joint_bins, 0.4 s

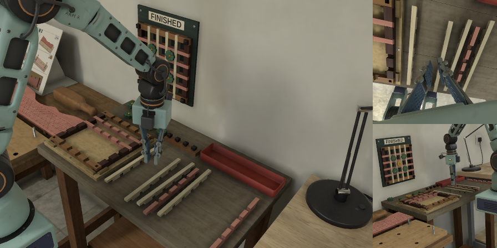R joints 20 19 10 116 -5 46 -33, 442 -79 77, -1 0 -100, 44 -90 0, 16. Torso joints 321. Base. Camera -151 -636 725, 67 50 -55, 62 -78 5

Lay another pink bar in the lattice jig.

141 131 111 123 136 128 149 30 128 128 128 128
